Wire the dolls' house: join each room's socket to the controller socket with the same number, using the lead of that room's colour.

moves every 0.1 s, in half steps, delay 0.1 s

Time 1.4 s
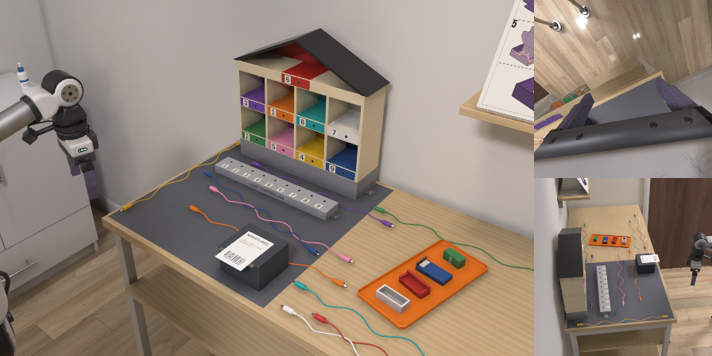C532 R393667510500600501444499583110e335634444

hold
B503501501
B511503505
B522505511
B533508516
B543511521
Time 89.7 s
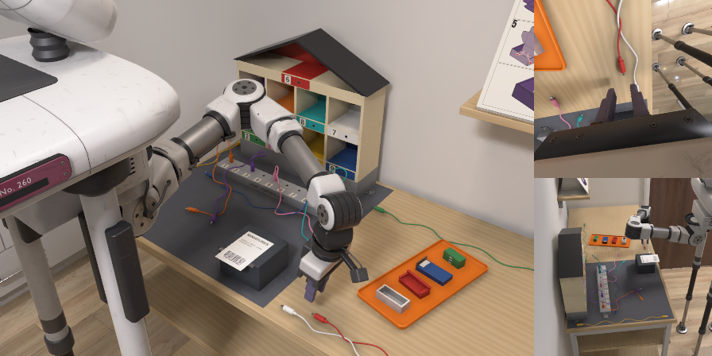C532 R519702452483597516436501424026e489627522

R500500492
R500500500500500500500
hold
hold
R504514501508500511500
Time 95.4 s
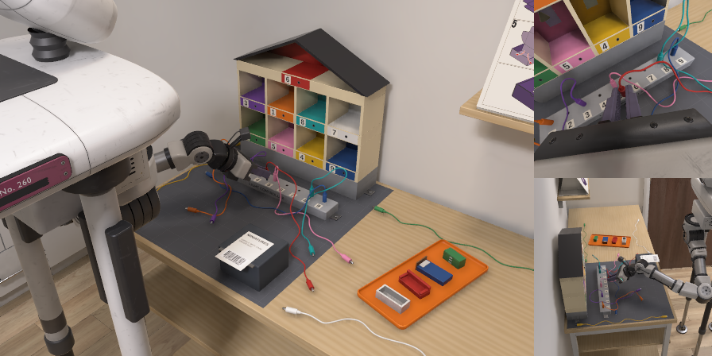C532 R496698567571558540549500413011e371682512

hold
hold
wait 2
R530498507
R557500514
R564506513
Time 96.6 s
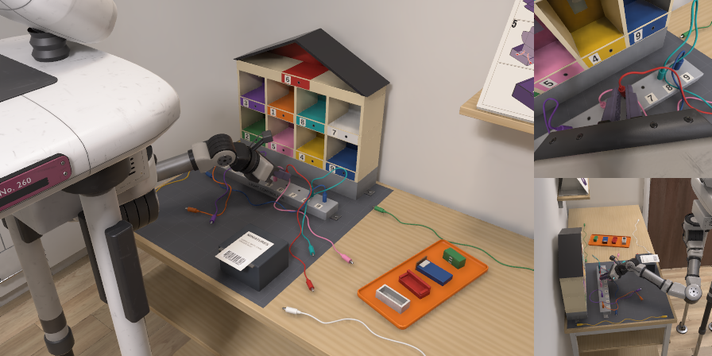C532 R509701570571558541550500413011e383686521

R500512500
R500512500
R500514500
R500514500
R500514500
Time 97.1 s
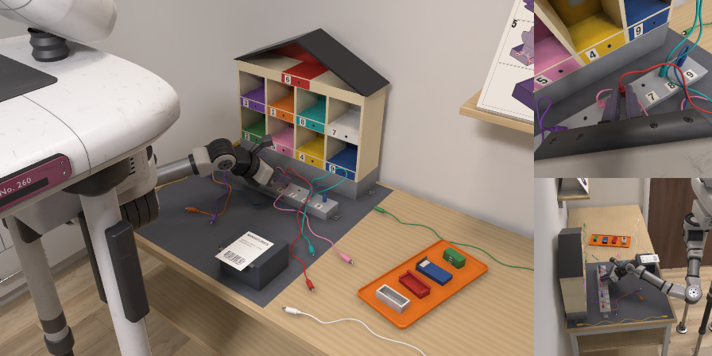C532 R509704570571557541550500413011e383688519

hold
hold
hold
R501516499
R503522497
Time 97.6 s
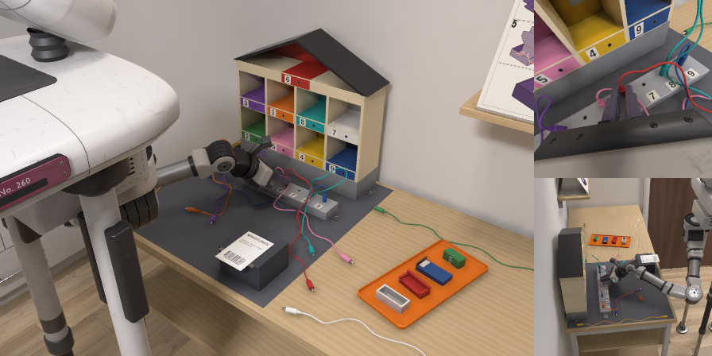C532 R509705570572556541550500413011e382688518

R503526497
R501530499
R501530499496500504500
R503526500
hold
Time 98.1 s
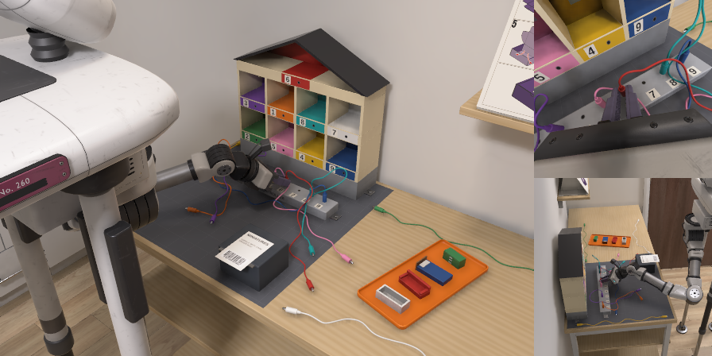C532 R509706570572555542550500413011e382690517

hold
R503510500
R503500500
R503498500
hold
R501496499
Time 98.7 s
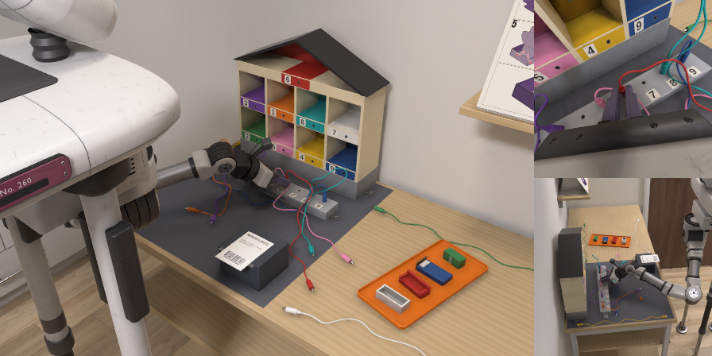C532 R509706570571558541550500413011e383689519

hold
R501496499500500500515
hold
hold
hold
hold
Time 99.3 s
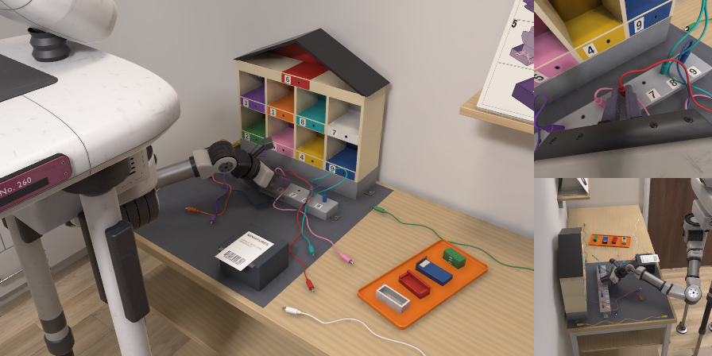C532 R509706570570558541550500414011e383688519

hold
hold
hold
R496498499
R480478489
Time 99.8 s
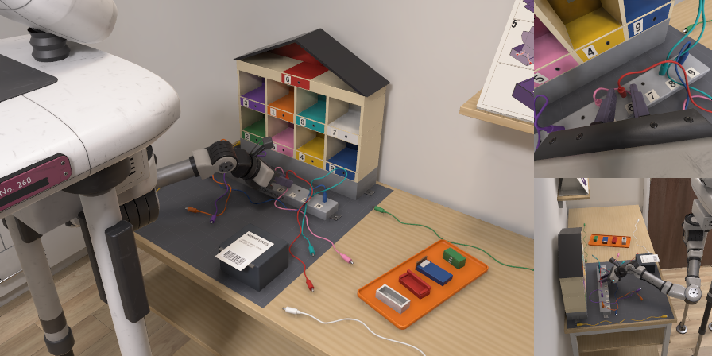C532 R509705570571558541550500413026e383688519

R462456476499502501500
R443438458493510513500
R439434439487518524500
R449440418484522530500e459386521
R465452400486524531500e477396523
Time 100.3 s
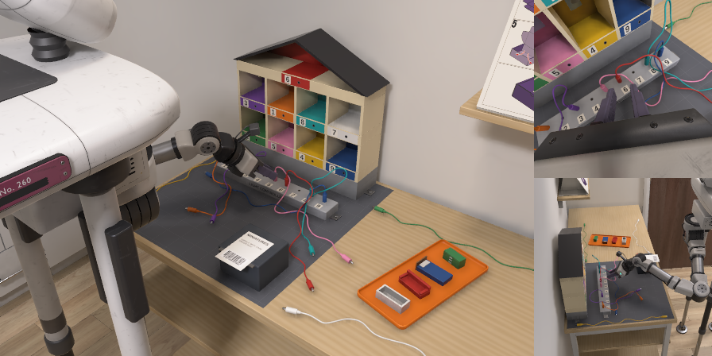C532 R498693560567567532543500410026e374676519

R482466388487524533500e501412530
R497478381487524533500
R509488378489524534500
R514492378490524535500
R517496378490524535500
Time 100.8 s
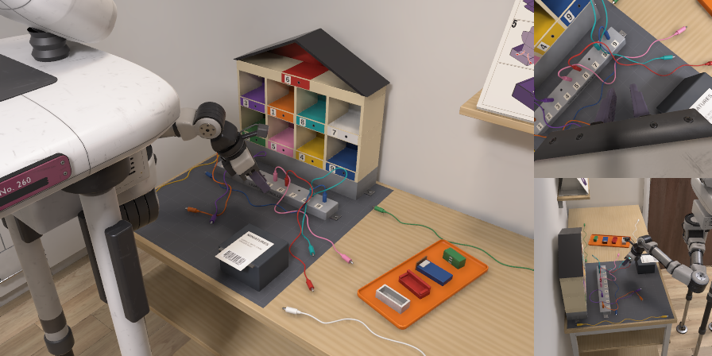C532 R495686527546588511521501402026e379650530

R519502380493524535500
R517510381494524534500
R517516381497524534500
R516522383497522534500
R516528385499522535500
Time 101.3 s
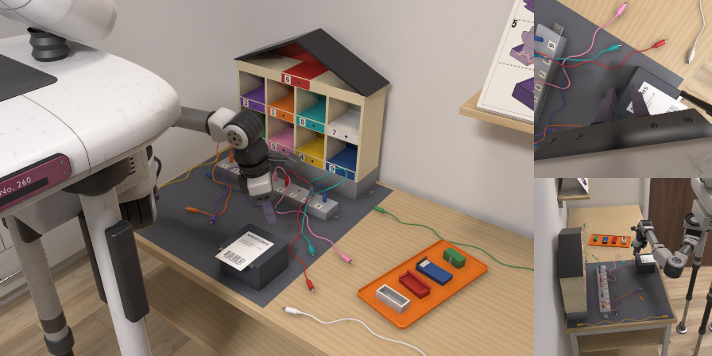C532 R499688496518598501501501400026e411635544

R516534388500522534500
R514538390501524533500
R514540390501524533500
R514538393504522533500
R514536401506520528500e666516448
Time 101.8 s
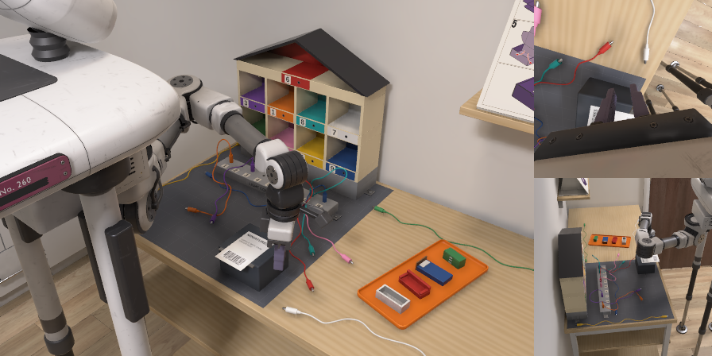C532 R502698468488599503481501402026e458630540

R511530415506518525500
R506520446
R501508479500504506500
hold
hold
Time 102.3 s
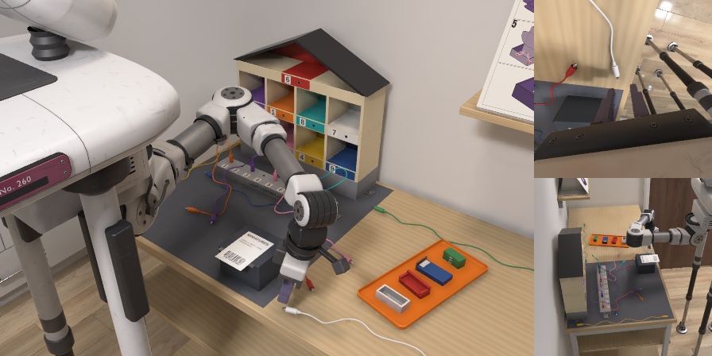C532 R503702456477597507472501404026e477633532

R507512501504502513500
R511526503507506527500
R514536503510508535500
R513536504510508535500
R510534501511506531500
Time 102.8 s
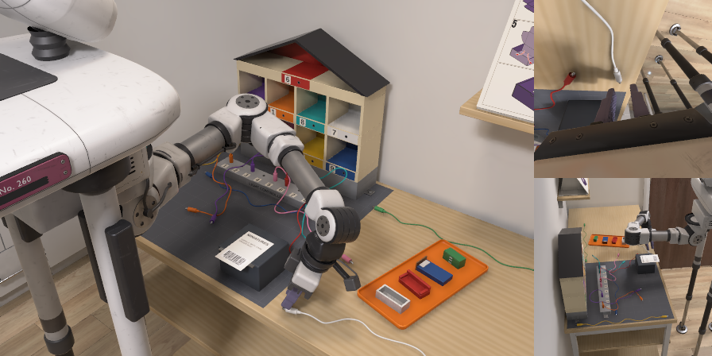C532 R506709457457589515468500405026e487638525

R507534501510506527500e547512459
R503530500e531494469
R501522501e513488487
R501510501500500500500e504490496
hold
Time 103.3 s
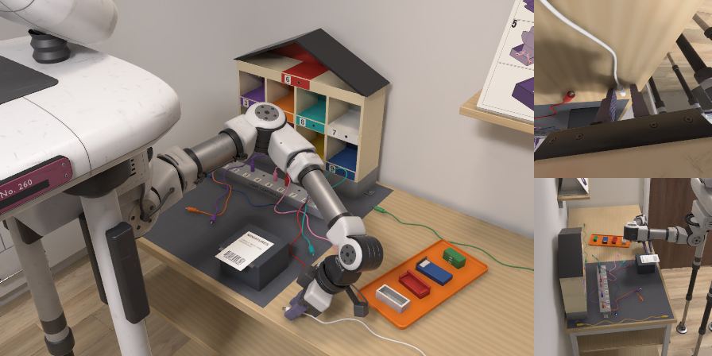C532 R507715457447582520465500406026e494638519

hold
R500502500500500500474
hold
hold
hold
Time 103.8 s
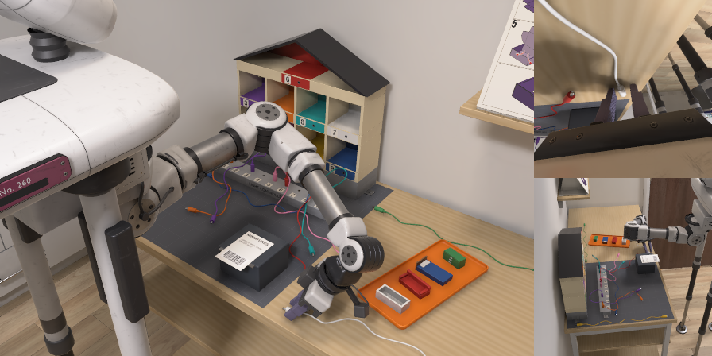C532 R507715457446582520465501406025e495638518

hold
hold
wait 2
R500478500
R499452501499498496500
R499422504496492484500
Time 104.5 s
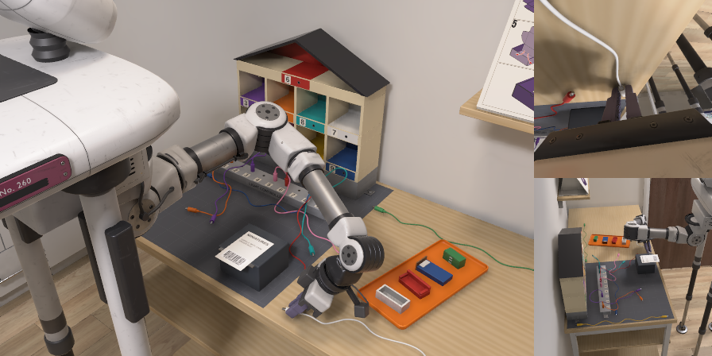C532 R507713457446582520465500406010e494637518

R497410511493484473500
R494408531490480467500
R493418549492480466500
R490436569492480466500
R490456583494478466500e353480562
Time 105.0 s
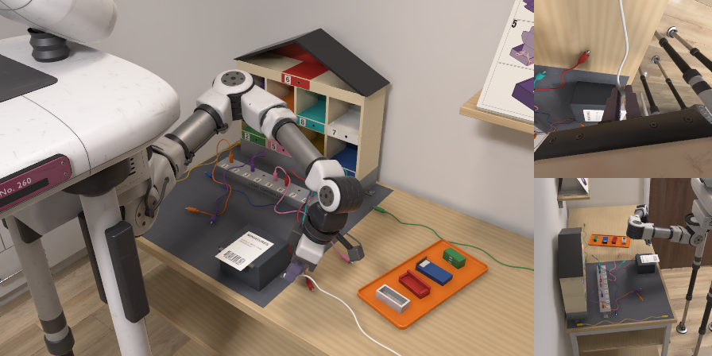C532 R506690464467594508479501402010e468619534

R490476595496478465500e347502554
R489490599496480465500
R486498599499480465500
R483500599501480465500
R479500598501480465500
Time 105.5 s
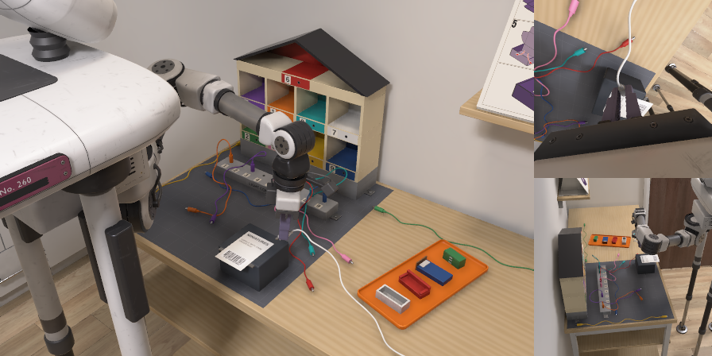C532 R503686489498600500498500400010e428623544

R476500598501480465500
R473500598503480463500
R472500596506480463500
R469500596507480465500
R466500596509480466500
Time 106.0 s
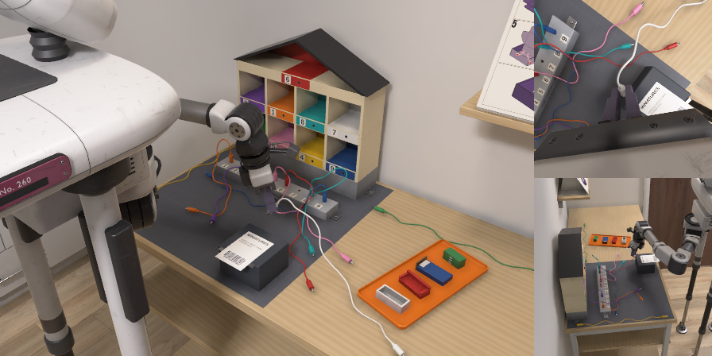C532 R498686512527596503514500401010e396632539

R466500596509480466500
R469500596509480466500
R477500596511480466500
R491502596513478467500
R521508586514478466500
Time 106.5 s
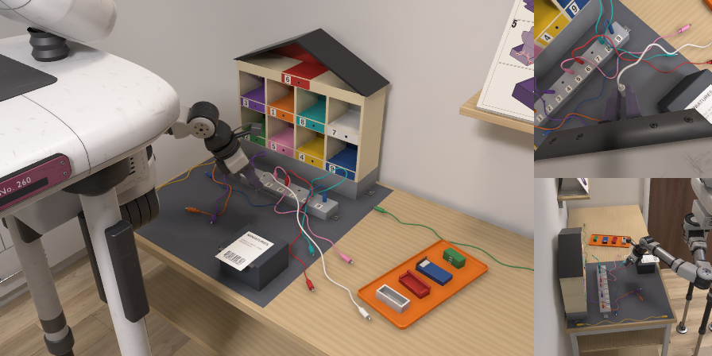C532 R490686539555581519533500406010e367652520

R548518576514480466500e514590494
R558536564516480467500
R555552555516480470500
R544552544511486480500
R532544533
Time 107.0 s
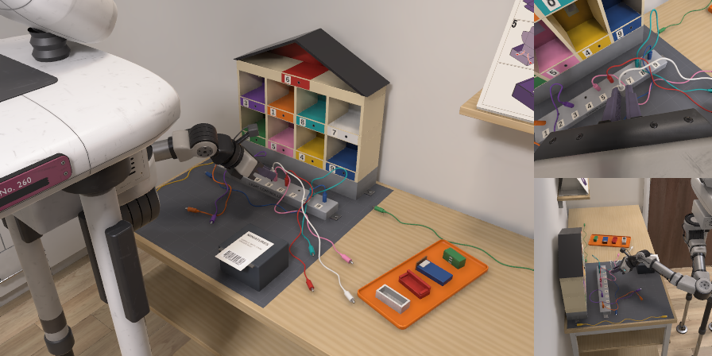C532 R500693556569562537548499412010e372672519

R517526517
R506510506500500500500
hold
hold
R528498506
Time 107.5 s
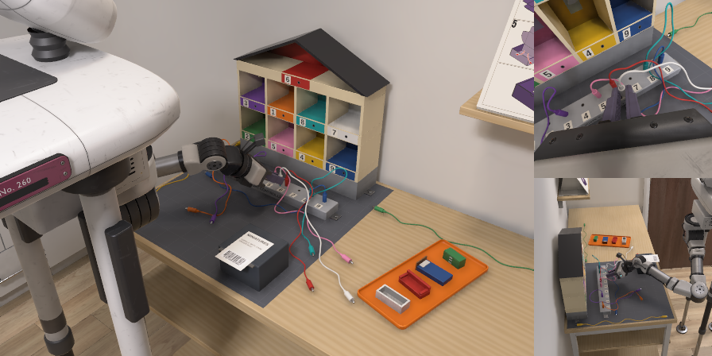C532 R504698561571558540550500413010e375679519

R557498511
R564506513
R549514510
R530518507
R514520503
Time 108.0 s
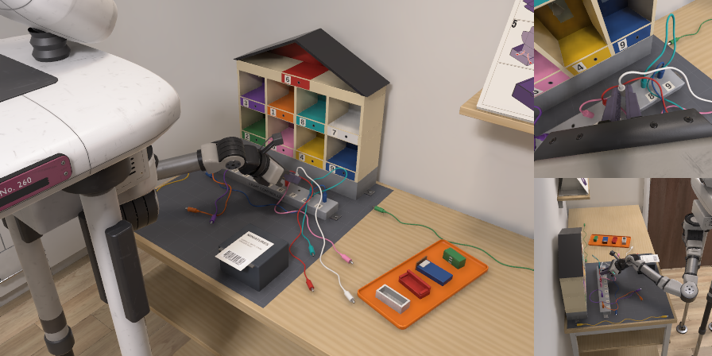C532 R517700563571558540550499413010e387682526

R506518500
R501512499
R500510500
R500512500
R500514500
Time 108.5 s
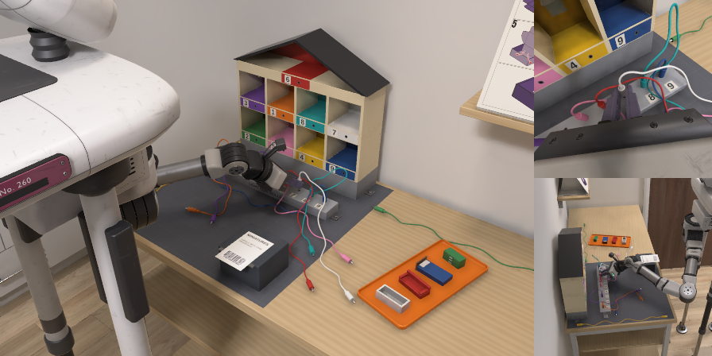C532 R517704563571558540550499413010e388684525

R500514500
hold
hold
hold
R501514499e499498501
R501518499
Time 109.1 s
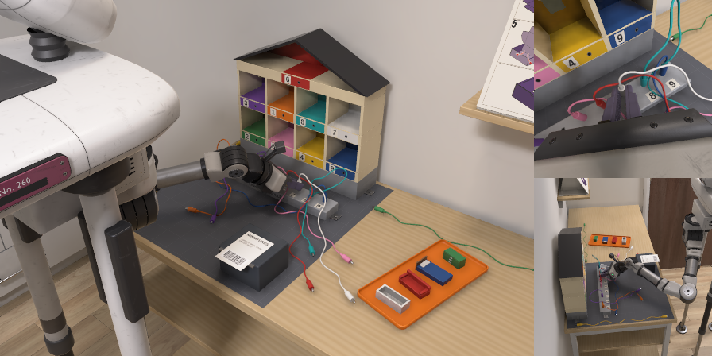C532 R517705563571557541550500413010e387685524

R500522500
R500526500
R501528499
hold
hold
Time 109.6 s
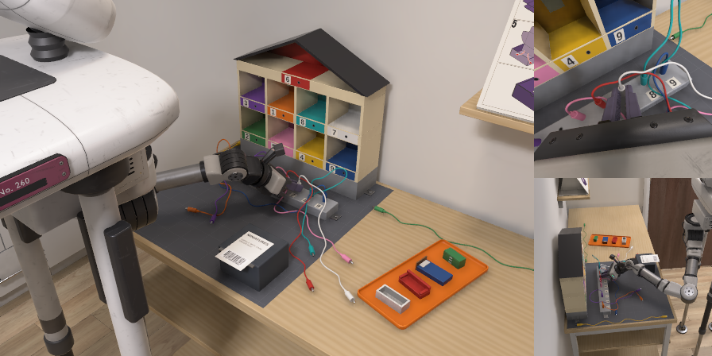C532 R517707563572556541550500413010e387686523

R501508499
R501500499
R501496499
hold
hold
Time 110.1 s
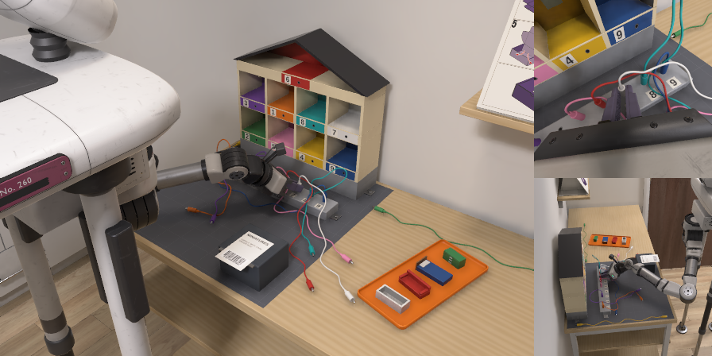C532 R517707563571558540550500413010e388685524

R501496499500500497516
hold
hold
hold
R499498499
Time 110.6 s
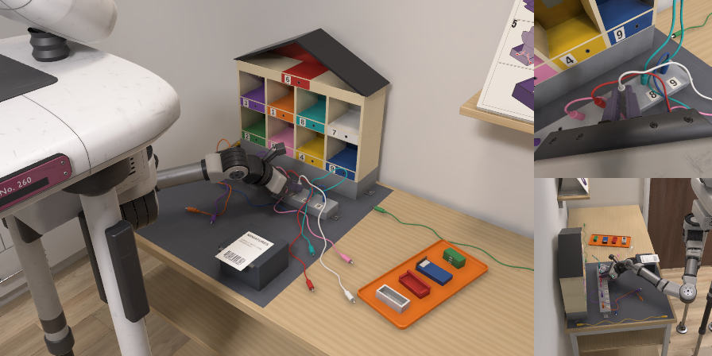C532 R518706563571558540550499413021e388685524

hold
R490490496
R475470486
R458450469499500501500
R445438453499500504500e451458487
